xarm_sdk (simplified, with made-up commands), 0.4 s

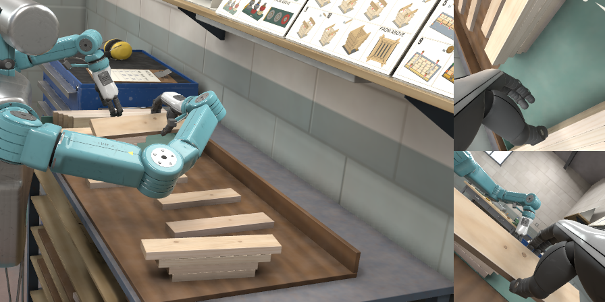R 524 60 174, -13 60 -79, -12 78 61, 52, tips 15 14 125, 21 80 125, 4 81 125. L 485 416 116, 29 49 -82, -29 86 41, 43, tips 15 -19 124, 21 -77 125, 4 -77 125. Base. Camera -123 -1660 696, 43 85 -31, 90 -42 10
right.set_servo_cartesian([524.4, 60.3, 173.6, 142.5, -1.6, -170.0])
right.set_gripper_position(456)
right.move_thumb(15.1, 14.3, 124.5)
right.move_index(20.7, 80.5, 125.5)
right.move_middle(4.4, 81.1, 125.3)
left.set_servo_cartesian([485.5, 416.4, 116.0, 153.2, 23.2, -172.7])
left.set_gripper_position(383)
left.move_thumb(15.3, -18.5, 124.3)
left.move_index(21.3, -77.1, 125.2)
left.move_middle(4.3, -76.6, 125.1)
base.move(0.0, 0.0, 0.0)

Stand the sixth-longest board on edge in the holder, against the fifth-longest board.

right.set_servo_cartesian([524.5, 143.5, 205.6, 130.9, -0.4, -166.5])
right.set_gripper_position(327)
right.move_thumb(20.1, 54.3, 112.5)
right.move_index(20.0, 53.8, 119.5)
right.move_middle(4.9, 66.4, 121.6)
left.set_servo_cartesian([454.5, 373.8, 145.5, 172.8, 23.4, -166.1])
left.set_gripper_position(332)
left.move_thumb(15.3, -22.6, 124.3)
left.move_index(21.3, -74.1, 125.2)
left.move_middle(4.3, -73.6, 125.1)
base.move(0.1, 0.0, 0.0)
